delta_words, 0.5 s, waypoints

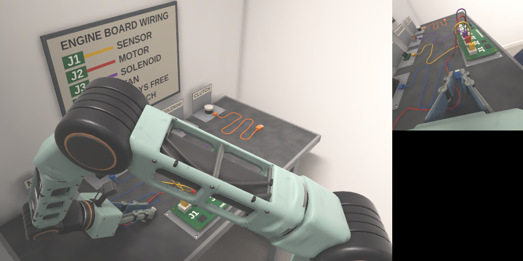R -140 667 591, 57 58 58, 71 0 -70, 17. Camera 694, 0 57 82, 100 1 0

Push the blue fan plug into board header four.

R right 50 up 134 away 22 tipnear 16 ccw 7 tipleft 30 close 17
